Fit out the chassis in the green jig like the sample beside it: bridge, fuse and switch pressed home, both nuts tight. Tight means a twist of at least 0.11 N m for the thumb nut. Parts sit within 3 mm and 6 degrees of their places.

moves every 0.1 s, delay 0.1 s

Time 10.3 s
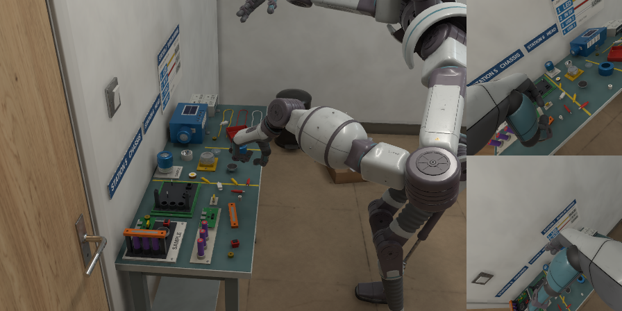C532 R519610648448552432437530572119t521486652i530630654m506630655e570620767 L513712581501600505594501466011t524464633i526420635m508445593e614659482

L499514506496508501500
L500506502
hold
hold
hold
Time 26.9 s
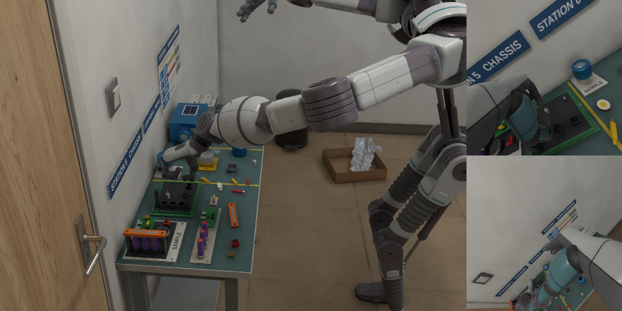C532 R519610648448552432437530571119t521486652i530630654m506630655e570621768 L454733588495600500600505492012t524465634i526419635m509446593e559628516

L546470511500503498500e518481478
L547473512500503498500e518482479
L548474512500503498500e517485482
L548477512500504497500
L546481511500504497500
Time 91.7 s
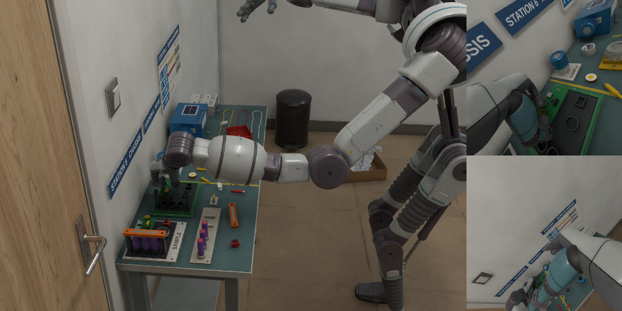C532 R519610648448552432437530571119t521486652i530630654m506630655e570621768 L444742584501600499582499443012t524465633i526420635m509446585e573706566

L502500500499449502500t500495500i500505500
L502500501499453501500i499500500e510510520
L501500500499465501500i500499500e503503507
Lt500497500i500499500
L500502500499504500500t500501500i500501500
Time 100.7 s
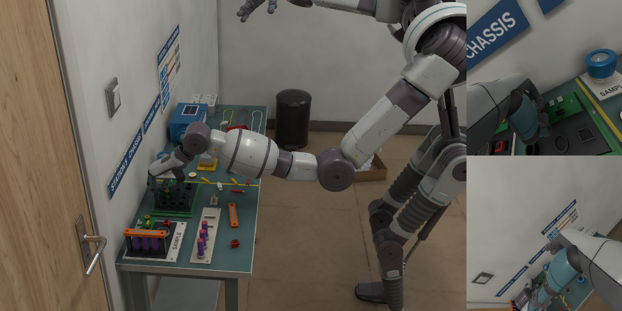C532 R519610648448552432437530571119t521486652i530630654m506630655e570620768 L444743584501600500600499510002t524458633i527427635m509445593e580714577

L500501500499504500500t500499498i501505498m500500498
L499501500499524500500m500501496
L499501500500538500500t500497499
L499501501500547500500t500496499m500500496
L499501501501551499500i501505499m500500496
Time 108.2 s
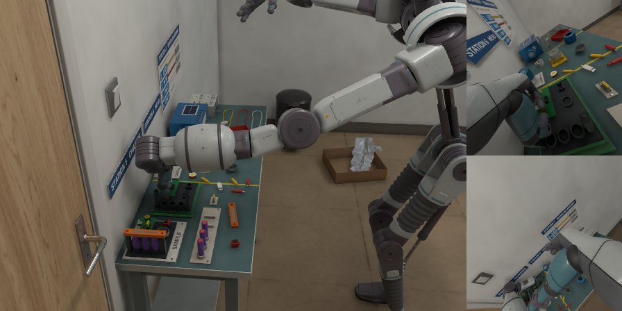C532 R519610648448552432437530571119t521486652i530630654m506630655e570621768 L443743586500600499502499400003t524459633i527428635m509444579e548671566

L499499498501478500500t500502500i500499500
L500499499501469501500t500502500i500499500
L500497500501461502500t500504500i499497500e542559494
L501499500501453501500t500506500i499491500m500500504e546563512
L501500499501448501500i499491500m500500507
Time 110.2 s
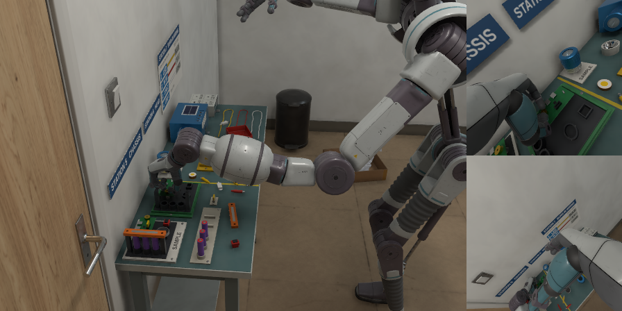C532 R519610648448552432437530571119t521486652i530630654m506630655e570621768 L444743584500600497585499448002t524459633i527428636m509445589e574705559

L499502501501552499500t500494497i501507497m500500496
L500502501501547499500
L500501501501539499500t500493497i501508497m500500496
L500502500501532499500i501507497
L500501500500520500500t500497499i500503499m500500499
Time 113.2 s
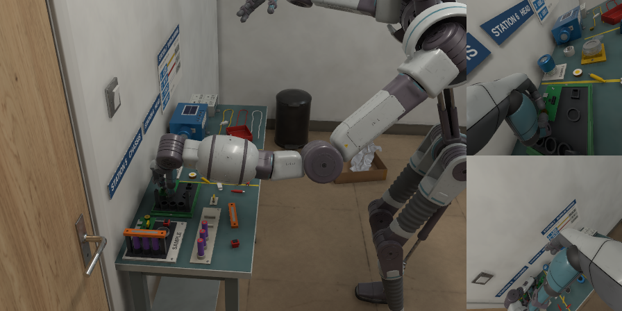C532 R519610648448552432437530572119t521486652i530630654m506630655e570621768 L443743585499600498548499412002t524459633i527428635m509446586e563693559

L501502500501532499500
L501502500500522499500t500498499i500502499m500500501
Lt500500501i500500501m500501502
L500501499500494500500t500501500i500499500
L500500499500481500500i500499500
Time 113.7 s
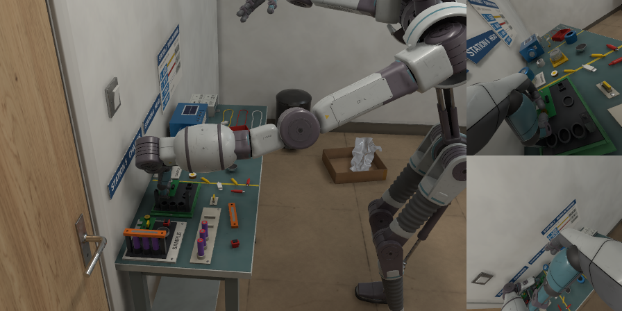C532 R519610648448552432437530571119t521486652i530630654m506630655e570621768 L443743586499600499503499400002t524459632i527428635m509446585e548671567

L501499498500472500500t500502500i500498500
L500497499501463501500t500503500i500498500e540556491
L500498500501455501500t500506500i499493500m500500501e544562510
L501500500501449501500i499491500m500500504e545560520
L501500499500446501500t500503500i499494500m500500505
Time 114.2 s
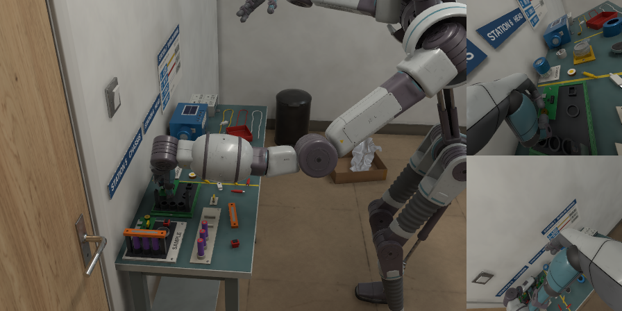C532 R519610648448552432437530571119t521486652i530630654m506630655e570620768 L443743585500600499551499414008t524463633i527424635m509446586e563694563

L501498498499445502500t500496500i500505500m499499506
L501499499500445502500i500505500e530533533
L502501500500446501500i500505500
L501500501499450501500t500498500i501505500e512513523
L501499501498461501500e505503498
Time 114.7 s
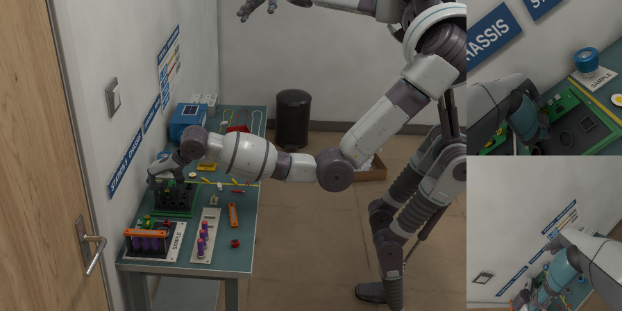C532 R520610648448552432437530571119t521486652i530630654m506630655e570621767 L444743584501600501600499490007t524462633i526423635m508446593e579713577

L500499499498479501500t500498500i501505500e501499485
L500501498499499501500t500497500i500505500
L499501499500520500500t500496501i499500500
L499501500500536500500t500499500
L499501501500546500500t500498499i501503498m500500499
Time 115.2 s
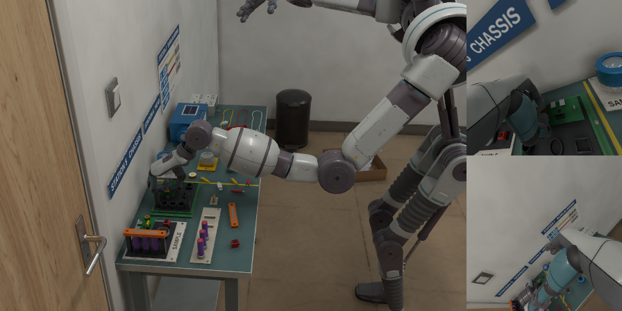C532 R519610648448552432437530571119t521486652i530630654m506630655e570621767 L444743584500600499599501515002t524460633i527428636m508445593e580714572

L499502500501550500500t500495497i501507497m501501496
L498501500501552499500t500498499i501505499
L499501501501552499500i501505498m500500496
L499501501501552499500t500496498i501505498m500500496
L500502501502552499500i501505498m500500496
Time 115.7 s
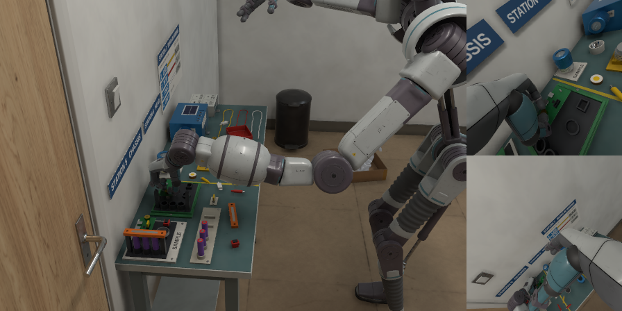C532 R520610648448552432437530571119t521486652i530630654m506630655e570621768 L443743585499600497577499436002t524460633i527428635m509446589e572702557

L500501501502549499500t500495498i501506498m500500496
L500501501501541499500
L499502500500533499500t500494497i501507497m500499497
L500502500500523499500
L500501499500512500500t500493497i501508497m500499497
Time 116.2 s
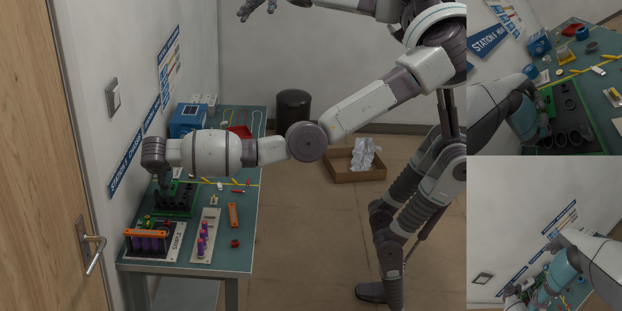C532 R520610648448552432437530572119t521486652i530630654m506630655e570621767 L443743586499600499512499401002t525460633i527428635m509445583e552677563

hold
hold
hold
Lt500494498i501506498m500500499
L499501498500497500500t500498499i500502499m500500499
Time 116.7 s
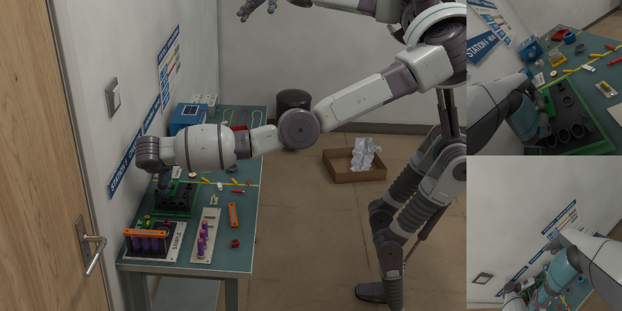C532 R520610648448552432437530571119t521486652i530630654m506630655e570621768 L443743586499600499501499400003t524459633i527428635m509444580e548671566

L499501498500488500500t500501500i500499500m500500501
L499500498501478500500m500500501
L500499498501469501500t500502500i500499500
L500498499501461501500t500502500i500499500e542557493
L500499499501453501500t500504500i499497500e545561510
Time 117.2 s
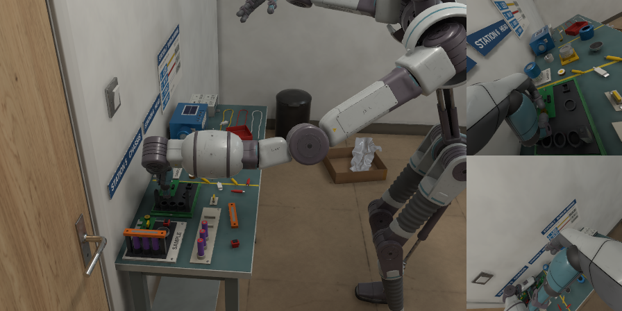C532 R519610648448552432437530571119t521486652i530630654m506630655e570621768 L443743585500600499522499402004t524460633i527427635m509444581e556684560

L500499499501448501500t500507500i499491499m500501504
L501499499500446502500t500500501i500498500m500501512e541547518
L501499499499446502500t500496500i501505500
L501501500500446502500t500496500i500505500
L501501500499448501500t500496500i500505500
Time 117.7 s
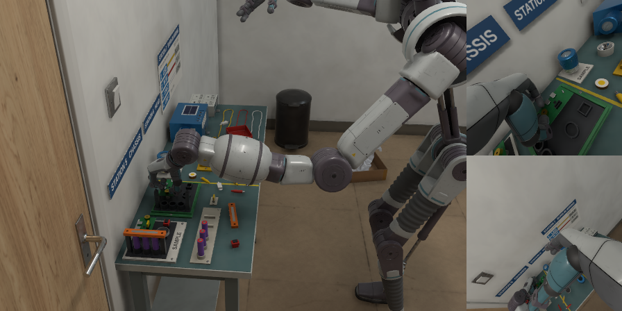C532 R519610648448552432437530571119t521486652i530630654m506630655e570620768 L444742584501600499587499451010t524464634i526421635m509446589e576708567

L501500500499453501500t500497500i500505500e509512519
L501499501499466501500i500501500e503504506
L501500499498483501500t500497500i500498500
L500500500499504500500t500499499i500503499
L499501500499524500500t501498498i501505498m500500498
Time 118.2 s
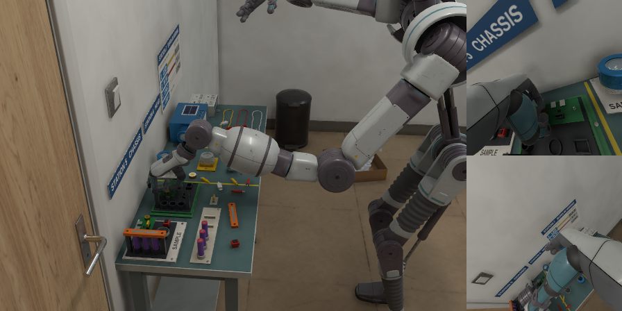C532 R519610648448552432437530571119t521486652i530630654m506630655e570620768 L444743584500600500597500525002t524459633i527427635m509445592e581714575

L498501499500538500500m500501496
L499501500500547500500t500496498i501506498
L499501500501551500500t500495498m500500496
L499501500501552499500t500494498i501507498m500500496
L499502501501552499500i501507497m500500496
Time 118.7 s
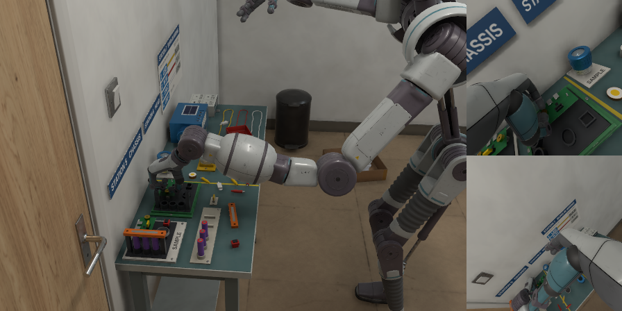C532 R519610648448552432437530571119t521486652i530630654m506630655e570620768 L444743584499600497593500464002t525459633i527428635m509446588e577708561

L499502501501552499500t500493497m500500496
L500502501502552499500i502508497m500500496
L500502501502547499500t500492496i502509496
L500502501501539499500m500499497
L500502500500532499500t500493497i501508496
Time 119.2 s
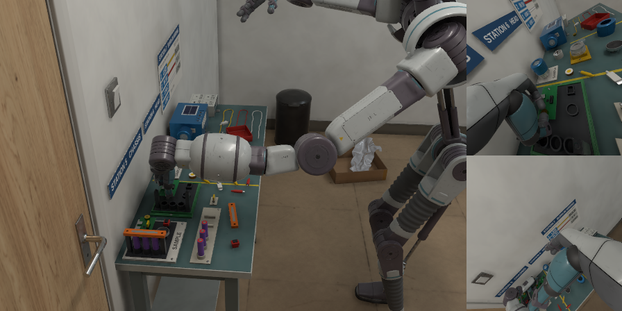C532 R520610648448552432437530572119t521486652i530630654m506630655e570620768 L443743585499600498539499408002t525459633i527428636m509446582e558686560

L501502499500521499500t500497499i500503499m500499500
L501502499500508500500t500501500i500500501m500501502
L500501499500492500500i500499500
L500500498500480500500t500502500
L500498498501472500500i500498500
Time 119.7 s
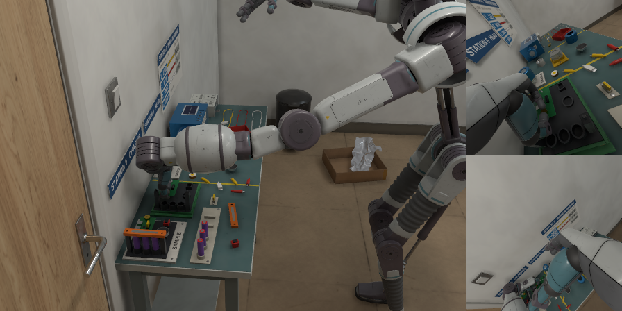C532 R519610648448552432437530571119t521486652i530630654m506630655e570621768 L443743586500600499507499400002t525460633i527428636m509446582e550674565

L500498500501463501500t500503500i500498500e540556491
L500499500501454501500t500506500i499493499m500500502e545563509
L501500499500448501500i499492499m500500506e546561518
L500498498500446502500i499494500m500500508
L500498499500446502500t499496500i500504500m500499508
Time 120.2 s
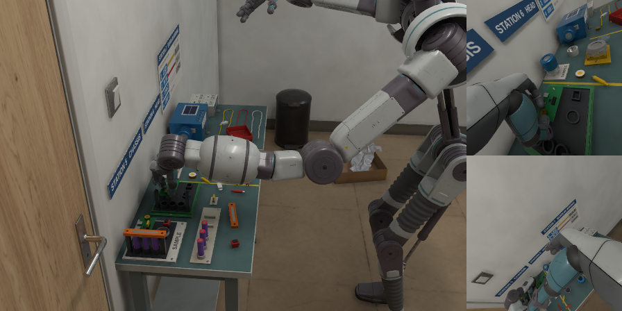C532 R519610648448552432437530571119t521486652i530630654m506630655e570621768 L443743585501600499560499420010t525464633i527422635m509446583e568701564

L501501499500446502500i500504500e529531531
L501501500499448501500i500505500
L501500501499452501500t500497500i500505500e512513522
L501499501499462501500e505505508
L501500500498479501500i500505500
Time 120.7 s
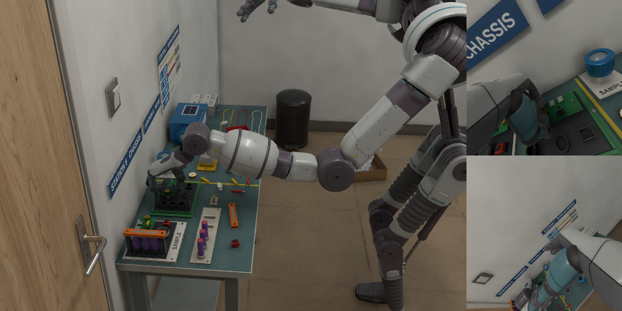C532 R519610648448552432437530571119t521486652i530630654m506630655e570620767 L444743584501600500600499508006t524461633i526424635m509445592e580714576

L500500500499500501500t500497500i501505500
L499501500499521500500t500497500i501505500
L499502500499536500500t500500499i500501500
L499501500500546499500t500497498i500504497m500500499
L499502500501550499500t501494497i501506496m500501496
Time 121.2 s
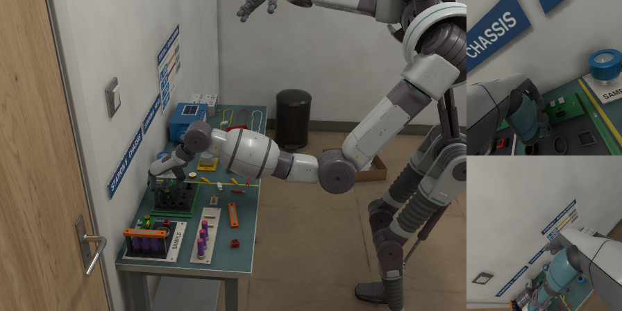C532 R519610648448552432437530571119t521486652i530630654m506630655e570621768 L444743584499600498600501501002t524460634i527429636m509445592e580713571

L499501501501552499500t500497499i501504498
L499501501502552500500m500500496
L500502501502552499500m500500496
L500502501502552499500i501505498
L500502501501549499500t501497499m500500497
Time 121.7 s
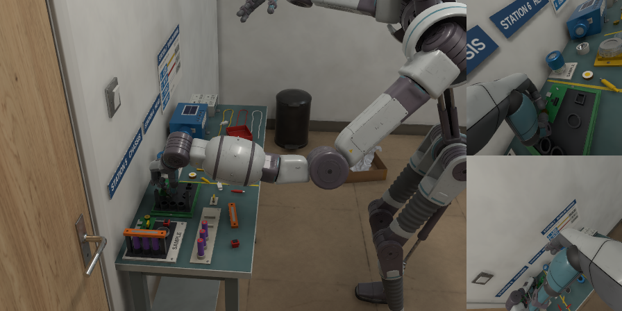C532 R519610648448552432437530571119t521486652i530630654m506630655e570621768 L443743585499600498565499424002t524459633i527428635m509446587e568698558

L501501501501541499500
L501502500500534499500m500499498
L502502500500523499500t499498499i500503499m500500499
L502501499500511500500t499500500i500501500m500500501
L501501498500496500500t499501500i500499500
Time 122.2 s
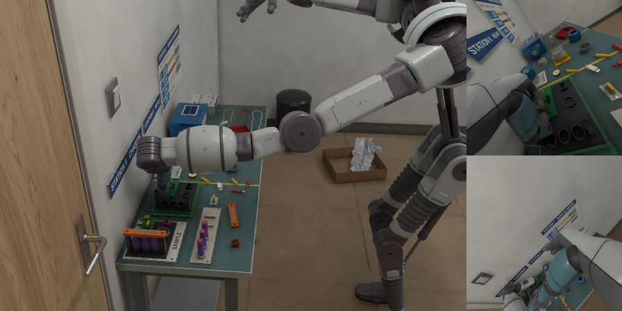C532 R519610648448552432437530572119t521486652i530630654m506630655e570620768 L443743586499600499507499400003t525459633i527428635m509445584e548672566

L501500498500483500500t500501500
L501499498500474500500t500502500i500499500
L500499499501466501500t500502500i500498500e539555487
L499499500501457501500t500505500i499494500m500500501e543561506
L501500499501450501500t500506500i499492500m500500504e545561517
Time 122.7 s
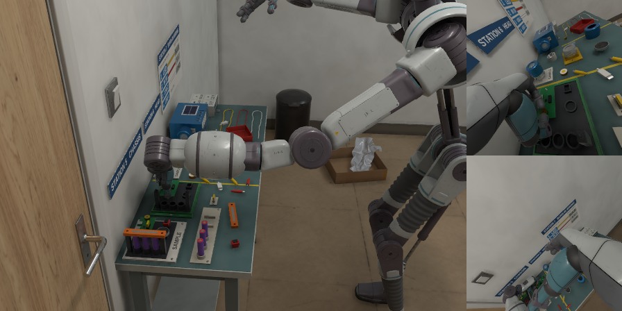C532 R519610648448552432437530571119t521486652i530630654m506630655e570621768 L443743585500600498534498406005t524461633i527426635m509445585e558687561

L501499499500447501500t500503500m500500506
L501498498500446502500t500496500i501504500m500500507e538541522
L501500499500445502500t500496500i501505500
L502501500499445502500t500496500i500505500
L501500500499449501500t500497500i500505500e514516525
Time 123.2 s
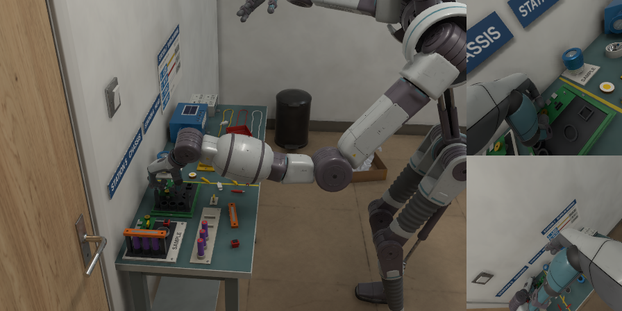C532 R520610648448552432437530571119t521486652i530630654m506630655e570620768 L444743584501600500595499468008t524462633i527423635m509446593e577710571

L501500501499458501500i500505500e505506504
L500499499498476501500t500498500i501505500e500499489
L500500499499495501500t500497500i501505500e500497484
L499501499499517500500t500500499i500501499
L499502500500533500500t500496498i500504498m500500497
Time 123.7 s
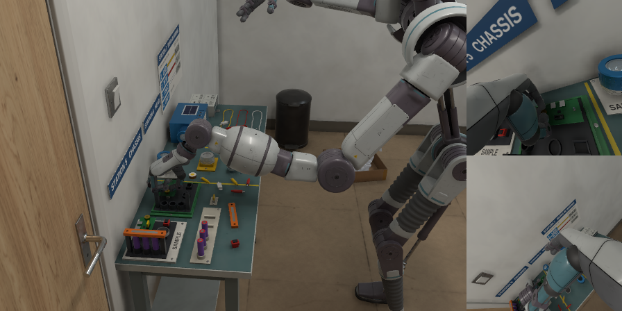C532 R519610648448552432437530571119t521486652i530630654m506630655e570620768 L444742584499600499597501524003t524460634i527428636m509446593e580714574

L499502500500544500500t500493496i501506496m500501496
L499501500501550499500t500492497i501507496m500501496
L499501501501552499500t501491497i502509496m500500496
L499501501502552499500t500492497m500500496
L500502502502552499500m500500496
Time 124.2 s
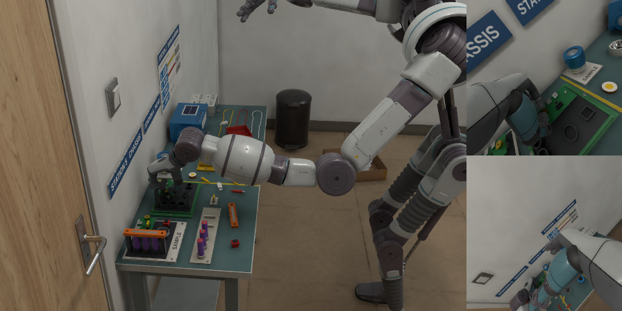C532 R519610648448552432437530571119t521486652i530630654m506630655e570620768 L443743584500600497593499462001t525459633i527428635m509446589e575705558

L500502502501553499500m500500496
L501502502501550500500m500500496
L502502502501542500500
L502503501501535499500m500500497
L503503501500527499500
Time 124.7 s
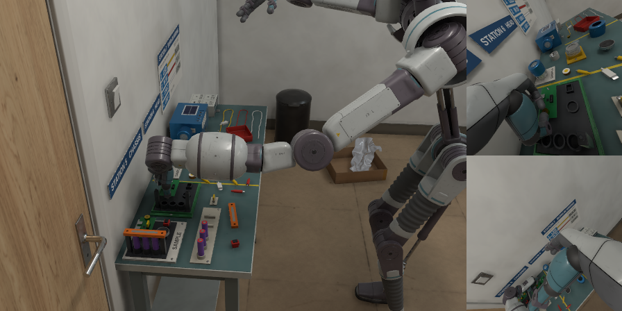C532 R519610648448552432437530572119t521486652i530630654m506630655e570621768 L443743585499600499531499405001t525459633i527428636m509446582e556683560

L503502500500515499500m500499498
hold
hold
hold
L502502498t500494497i501508496m500499499
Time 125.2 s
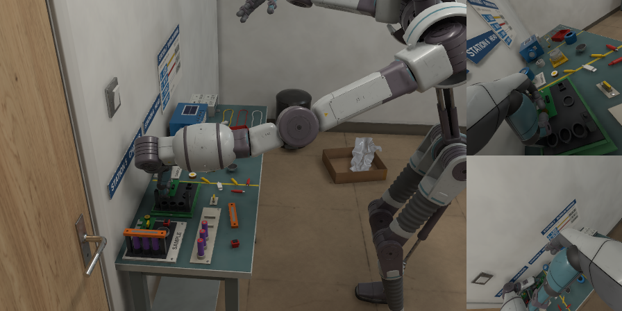C532 R519610648448552432437530571119t521486652i530630654m506630655e570621768 L443743586500600499502499400002t525458633i527428636m509445580e547670566

L501502498500501500500t500498499i500503499
Lt500501500i501500500m500501500
L501502498500499500500i500499500m500501501
L501502498500489500500t500502500i500499500
L500501498500479501500t500502500i500499500
